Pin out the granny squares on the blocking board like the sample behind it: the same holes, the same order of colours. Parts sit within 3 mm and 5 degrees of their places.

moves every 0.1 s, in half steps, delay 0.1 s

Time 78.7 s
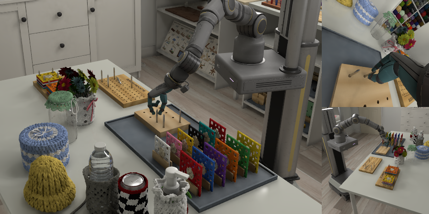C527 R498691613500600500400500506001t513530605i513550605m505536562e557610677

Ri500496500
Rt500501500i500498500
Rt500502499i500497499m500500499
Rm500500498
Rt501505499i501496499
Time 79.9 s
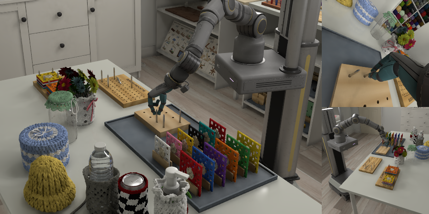C527 R498691613500600500400500506000t513533605i514548606m505537559e557610677

R499460502
R489440517
R470432546e493456543
R450446579e487454557
R435468603e482458564
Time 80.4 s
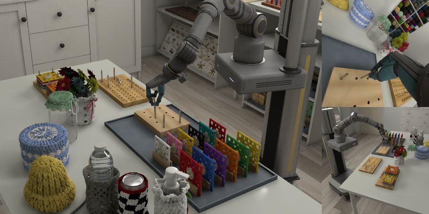C527 R495682617500600500400500506000t513533605i514548606m505537559e558605680

R428490615
R424500620
R420504623
R420506623
R423504622
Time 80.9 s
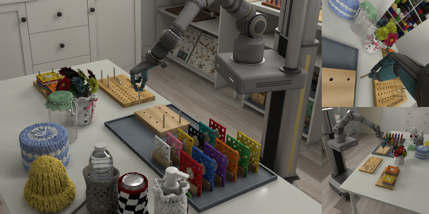C527 R478680644500600500400500506000t513533605i514548606m505537559e553598696

R423506622
R422506624
R420506623
R424508618e466518560
R430514610
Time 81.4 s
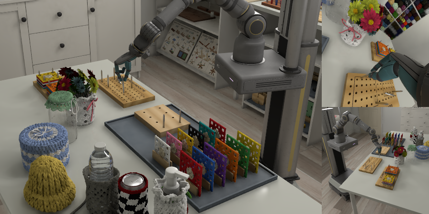C527 R463681667500600500400500506000t513533605i514548606m505537559e549598705

R444522587
R465530557
R481528529
R493518512
hold
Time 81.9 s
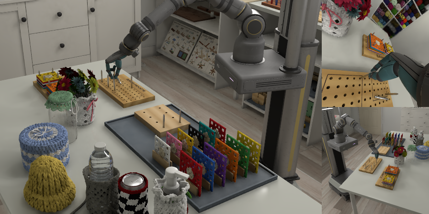C527 R454687682500600500400500506000t513533605i514548606m505537559e543603713

hold
hold
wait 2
R501498498
hold
hold
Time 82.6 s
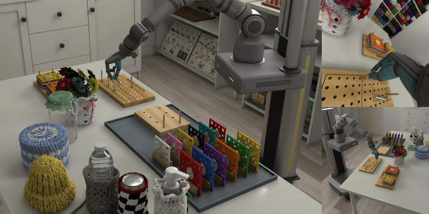C527 R453687682500600500400500506000t513533605i514548606m505537559e543603713

hold
R502500501
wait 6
R500500500
R500504500
R500506500
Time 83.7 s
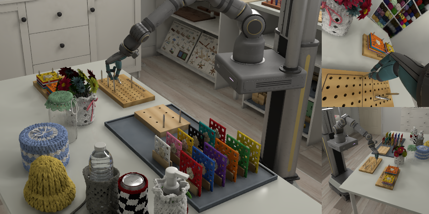C527 R454687682500600500400500506000t513533605i514548606m505537559e543603713

R500508500
R500506500
hold
hold
hold
R502508501
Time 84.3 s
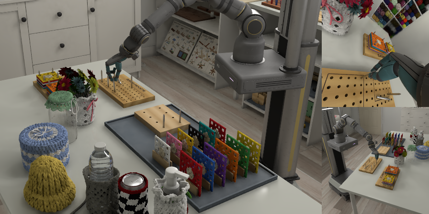C527 R454689681500600500400500506000t513533605i514548606m505537559e542604712

R504514502
R504518502
R504516502
hold
R502504501
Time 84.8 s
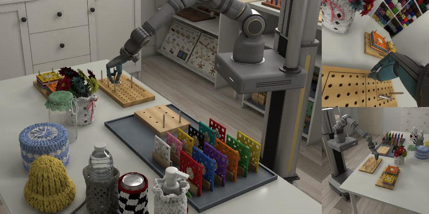C527 R454692682500600500400500506000t513533605i514548606m505537559e542605711

hold
hold
R500500500t501503499i500497499
Rt500501500i500499500
Rt500499500i500501500
Rt500499500i500501500
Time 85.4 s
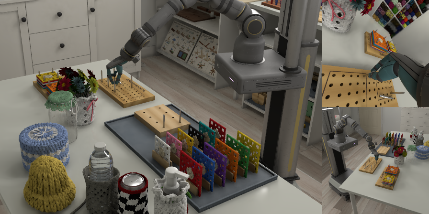C527 R454692681500600500400500506000t513532605i513548606m505537559e542605711

Rt500498500i500502500
Rt500497500i500503500
Rt500494500i500505500
Rt500492499i499506499m500500502
hold
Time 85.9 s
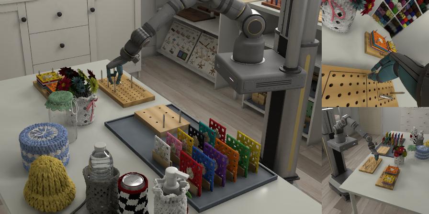C527 R454692681500600500400500506003t513529605i514551606m505537559e542605711

hold
Rt500499500m500500501
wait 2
R500498500
R500496500
hold
